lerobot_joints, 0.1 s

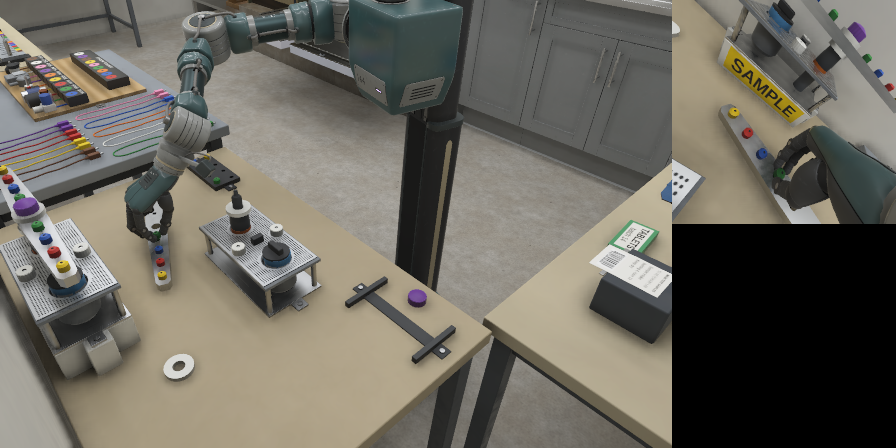R joints 86 17 -102 85 49 -62 69, 630 58 837, 4 -7 -100, 97 22 2, 9, tips 15 34 124, 24 58 125, 6 58 124, -10 42 58, -21 40 53. Torso joints 633. Base. Camera 666 937 1458, -36 -71 -60, -89 46 -1
{"j1.pos": 86.4, "j2.pos": 17.2, "j3.pos": -102.5, "j4.pos": 85.4, "j5.pos": 48.9, "j6.pos": -61.9, "j7.pos": 69.0, "grip.pos": 9, "thumb_x.pos": 15.0, "thumb_y.pos": 33.6, "thumb_z.pos": 124.1, "index_x.pos": 23.7, "index_y.pos": 57.5, "index_z.pos": 124.8, "middle_x.pos": 6.0, "middle_y.pos": 57.9, "middle_z.pos": 124.3, "ring_x.pos": -9.8, "ring_y.pos": 42.1, "ring_z.pos": 58.3, "little_x.pos": -21.4, "little_y.pos": 40.4, "little_z.pos": 53.1, "t1.pos": 632.8, "forward.pos": 0.0, "left.pos": 0.0, "turn_left.pos": 0.0}

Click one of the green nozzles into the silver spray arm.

{"j1.pos": 86.4, "j2.pos": 17.3, "j3.pos": -102.5, "j4.pos": 85.5, "j5.pos": 48.8, "j6.pos": -61.9, "j7.pos": 69.0, "grip.pos": 0, "thumb_x.pos": 15.1, "thumb_y.pos": 37.2, "thumb_z.pos": 123.6, "index_x.pos": 22.9, "index_y.pos": 54.9, "index_z.pos": 124.1, "middle_x.pos": 5.9, "middle_y.pos": 55.8, "middle_z.pos": 123.5, "ring_x.pos": -9.9, "ring_y.pos": 41.9, "ring_z.pos": 57.5, "little_x.pos": -21.1, "little_y.pos": 40.4, "little_z.pos": 53.2, "t1.pos": 632.8, "forward.pos": 0.0, "left.pos": 0.0, "turn_left.pos": 0.0}
